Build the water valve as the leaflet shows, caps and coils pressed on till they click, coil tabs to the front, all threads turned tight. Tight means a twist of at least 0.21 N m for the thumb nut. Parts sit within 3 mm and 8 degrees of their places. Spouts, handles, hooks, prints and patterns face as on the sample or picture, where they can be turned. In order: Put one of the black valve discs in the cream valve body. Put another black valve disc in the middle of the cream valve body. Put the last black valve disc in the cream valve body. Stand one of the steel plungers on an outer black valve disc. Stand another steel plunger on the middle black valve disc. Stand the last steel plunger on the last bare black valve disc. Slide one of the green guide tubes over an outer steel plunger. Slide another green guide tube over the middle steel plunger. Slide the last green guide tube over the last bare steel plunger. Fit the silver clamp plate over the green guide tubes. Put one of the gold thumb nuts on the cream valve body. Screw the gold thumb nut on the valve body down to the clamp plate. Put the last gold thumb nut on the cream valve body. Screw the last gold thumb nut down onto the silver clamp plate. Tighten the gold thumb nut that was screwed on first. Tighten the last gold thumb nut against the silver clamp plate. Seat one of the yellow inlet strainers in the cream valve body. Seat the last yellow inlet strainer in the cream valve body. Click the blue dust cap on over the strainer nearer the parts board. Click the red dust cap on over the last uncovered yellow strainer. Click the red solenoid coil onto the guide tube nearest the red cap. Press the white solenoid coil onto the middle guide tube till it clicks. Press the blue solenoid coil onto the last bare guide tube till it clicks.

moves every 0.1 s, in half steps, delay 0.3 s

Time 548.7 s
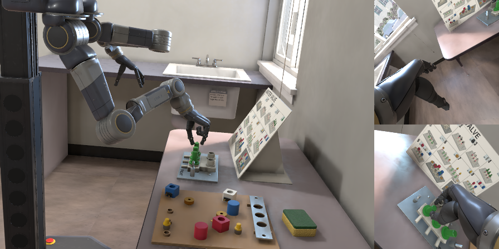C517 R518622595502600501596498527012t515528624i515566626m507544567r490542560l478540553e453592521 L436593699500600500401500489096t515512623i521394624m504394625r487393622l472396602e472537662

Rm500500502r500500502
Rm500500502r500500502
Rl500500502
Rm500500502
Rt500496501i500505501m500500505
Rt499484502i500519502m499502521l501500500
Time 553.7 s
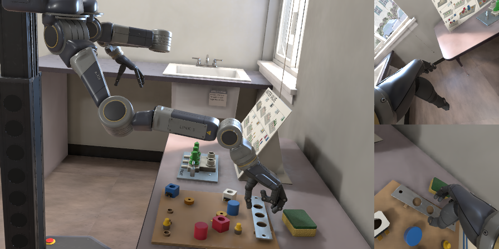C517 R562632490500600501600500494053t515513624i524581625m506581626r490540566l479539560e459576496 L436593698500600500401500489096t515512623i521394624m504394625r487393622l472396602e472537662

hold
hold
hold
R499498504
hold
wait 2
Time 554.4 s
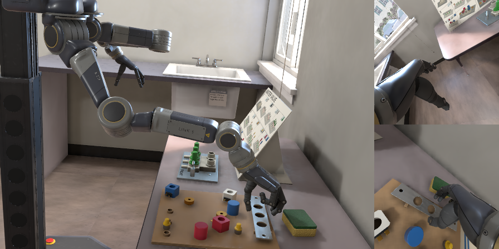C517 R562633490500600500600500493053t515513624i524581625m506581626r490540566l479539560e458577496 L436593698500600500401500489096t515512623i521394624m504394625r487393622l472396602e472537662

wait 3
R496510499
R496522499500502500500
R497526501
R497524501
R496514500
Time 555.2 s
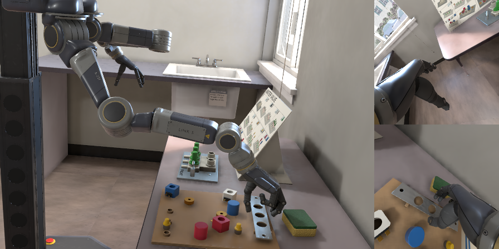C517 R562635490500600500600500493053t515513624i524581625m506581626r490540566l479539560e458577496 L436593698500600500401500489096t515512623i521394624m504394625r487393622l472396602e472537662

hold
hold
R498504499
hold
hold
